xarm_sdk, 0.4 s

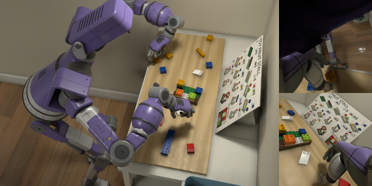R 525 -100 85, 0 -1 -100, 97 25 0, 46, tips 15 16 124, 23 77 125, 6 77 126, -10 41 66. L 383 298 57, -1 0 -100, 83 56 -1, 54, tips 15 -12 125, 24 -81 126, 6 -81 125, -10 -41 66. Base. Camera 507 -1076 1498, -10 61 -79, 99 10 -5
right.set_servo_cartesian([525.3, -100.0, 85.0, -179.7, 0.4, 104.6])
right.set_gripper_position(408)
right.move_thumb(15.0, 16.0, 124.2)
right.move_index(23.4, 77.0, 125.5)
right.move_middle(6.3, 77.3, 125.6)
right.move_ring(-9.8, 40.6, 65.9)
left.set_servo_cartesian([383.0, 297.5, 56.9, -179.6, 0.0, 124.1])
left.set_gripper_position(481)
left.move_thumb(15.1, -12.1, 124.7)
left.move_index(24.2, -81.3, 125.6)
left.move_middle(6.0, -81.4, 125.2)
left.move_ring(-9.8, -40.6, 65.7)
base.move(0.0, 0.0, 0.0)

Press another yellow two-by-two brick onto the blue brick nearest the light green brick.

right.set_servo_cartesian([525.3, -100.1, 84.9, -179.7, 0.4, 104.6])
right.set_gripper_position(406)
right.move_thumb(15.1, 16.1, 124.3)
right.move_index(23.4, 77.0, 125.4)
right.move_middle(6.2, 76.8, 125.6)
right.move_ring(-9.8, 40.6, 66.0)
left.set_servo_cartesian([383.1, 298.0, 40.2, -179.7, 0.1, 124.2])
left.set_gripper_position(265)
left.move_thumb(15.1, -25.5, 124.7)
left.move_index(24.2, -67.2, 125.6)
left.move_middle(6.0, -67.7, 125.2)
left.move_ring(-9.9, -41.0, 65.6)
